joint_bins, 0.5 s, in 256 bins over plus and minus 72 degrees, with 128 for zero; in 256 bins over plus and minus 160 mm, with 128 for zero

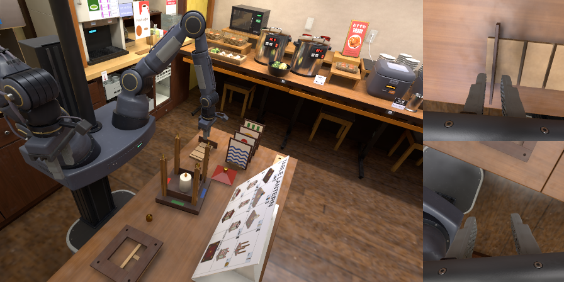R joints -1 -20 -3 129 -22 72 -21, 240 -281 312, 0 0 -100, 45 -89 0, 42. L joints 12 35 -20 120 -36 18 6, 347 367 64, 0 8 -100, 0 -100 -8, 18. Torso joints 584. Base. Camera 733 -510 772, -30 74 -61, 89 45 11

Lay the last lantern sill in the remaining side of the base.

128 128 128 128 128 128 128 98 129 132 128 127 128 126 128 0 128 128 128 128
